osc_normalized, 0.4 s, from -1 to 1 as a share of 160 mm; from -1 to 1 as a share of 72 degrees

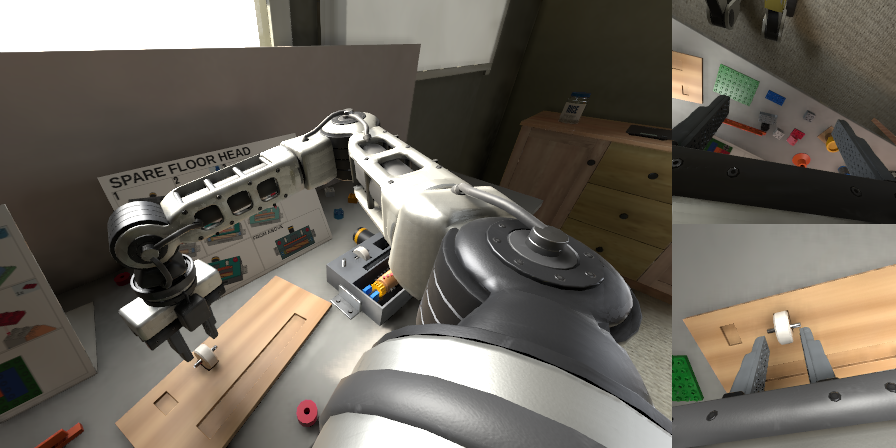R 393 -174 67, 0 0 -100, -3 -100 0, 34. L 237 194 345, 0 0 -100, 0 100 0, 110. Base. Head -59 35. Camera 85 -76 457, 42 -71 -57, -86 -51 0

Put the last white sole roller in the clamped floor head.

[-0.001, 0.001, -0.143, 0.000, 0.000, 0.000, 0.38, 0.000, 0.000, 0.000, 0.000, 0.000, 0.000, -1.00, 0.000, 0.000, 0.000, 0.000, 0.000]
